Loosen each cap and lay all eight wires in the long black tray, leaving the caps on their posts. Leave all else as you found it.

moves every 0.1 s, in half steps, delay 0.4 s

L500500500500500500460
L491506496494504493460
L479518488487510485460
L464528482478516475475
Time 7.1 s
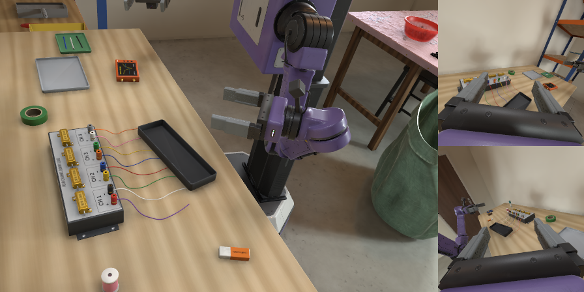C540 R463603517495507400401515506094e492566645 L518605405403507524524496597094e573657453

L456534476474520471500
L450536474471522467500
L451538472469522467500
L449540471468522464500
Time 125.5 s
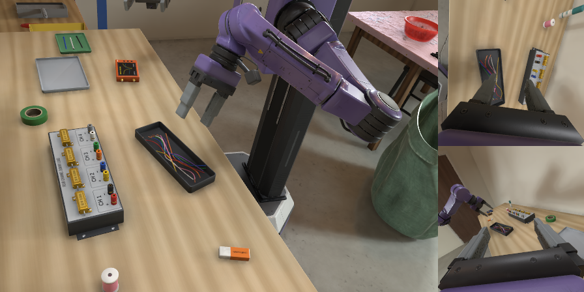C540 R463603517495507400401515506094e492566645 L506620411466586463421452461061e601601409

done
